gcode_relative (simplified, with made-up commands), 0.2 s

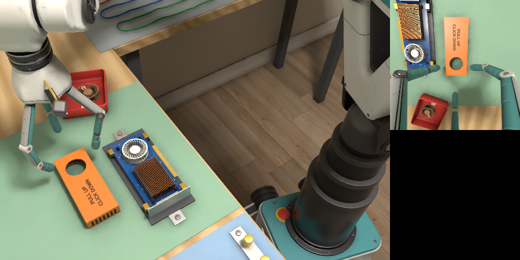R 589 -86 57, 0 0 -100, 98 -21 0, 85, tips 0 -48 200, 43 25 199, -43 25 199. Camera 488 399 630, -18 -61 -77, -96 27 0

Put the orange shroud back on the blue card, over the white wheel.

G91 G1 X-2.5 Y13.8 Z-0.3 A0.0 B0.0 C0.0 S84.5
